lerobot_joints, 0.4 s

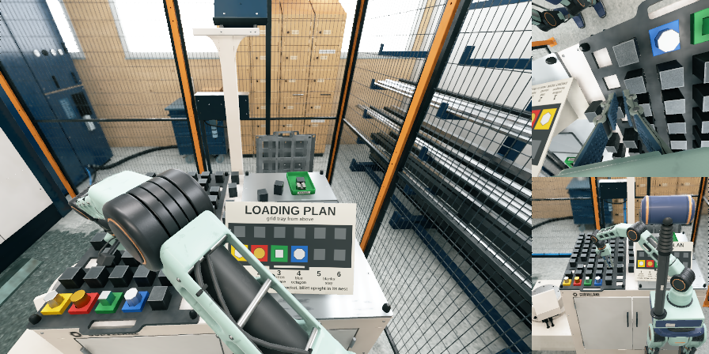R joints -55 50 -3 68 -14 71 62, 440 425 130, 14 -26 -95, 8 96 -26, 14. Torso joints 447. Base. Camera 9 130 705, 84 -4 -54, -5 -100 0
{"j1.pos": -55.2, "j2.pos": 49.9, "j3.pos": -3.5, "j4.pos": 67.8, "j5.pos": -13.7, "j6.pos": 70.6, "j7.pos": 61.7, "grip.pos": 10, "t1.pos": 446.7, "forward.pos": 0.0, "left.pos": 0.0, "turn_left.pos": 0.0}

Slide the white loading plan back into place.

{"j1.pos": -47.1, "j2.pos": 51.4, "j3.pos": -4.3, "j4.pos": 63.2, "j5.pos": -13.0, "j6.pos": 83.9, "j7.pos": 52.0, "grip.pos": 10, "t1.pos": 446.7, "forward.pos": 0.0, "left.pos": 0.1, "turn_left.pos": 0.0}
